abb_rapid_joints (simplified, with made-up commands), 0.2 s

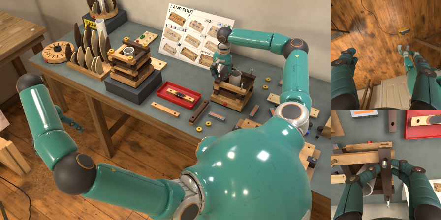R joints 98 75 -83 86 103 -86 8, 518 -344 149, -1 0 -100, 92 39 -1, 18, tips 0 -18 145, 12 17 147, -12 17 146. L joints -6 137 19 77 135 -95 93, 401 457 359, 0 -1 -100, 0 -100 1, 126, tips 0 75 145, 12 -74 147, -12 -74 147. Torso joints 472. Base. Camera -316 449 1112, 60 -34 -73, -53 -84 -5
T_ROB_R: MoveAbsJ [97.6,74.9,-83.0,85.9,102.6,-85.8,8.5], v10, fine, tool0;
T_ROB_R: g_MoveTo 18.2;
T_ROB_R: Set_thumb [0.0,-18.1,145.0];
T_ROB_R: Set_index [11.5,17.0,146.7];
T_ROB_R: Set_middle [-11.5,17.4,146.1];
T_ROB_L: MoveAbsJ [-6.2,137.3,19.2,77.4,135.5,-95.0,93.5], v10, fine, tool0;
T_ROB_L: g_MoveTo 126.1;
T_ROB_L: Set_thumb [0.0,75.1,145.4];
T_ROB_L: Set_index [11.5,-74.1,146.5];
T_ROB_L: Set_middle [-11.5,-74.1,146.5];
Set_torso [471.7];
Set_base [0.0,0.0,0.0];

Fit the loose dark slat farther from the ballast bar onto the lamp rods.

T_ROB_R: MoveAbsJ [97.4,74.9,-83.1,85.8,102.5,-85.7,8.5], v10, fine, tool0;
T_ROB_R: g_MoveTo 3.6;
T_ROB_R: Set_thumb [0.0,-12.6,143.5];
T_ROB_R: Set_index [11.5,13.0,146.1];
T_ROB_R: Set_middle [-11.5,13.4,145.6];
T_ROB_L: MoveAbsJ [-6.2,137.4,19.3,77.3,135.5,-95.0,93.5], v10, fine, tool0;
Set_base [-0.1,0.1,0.0];
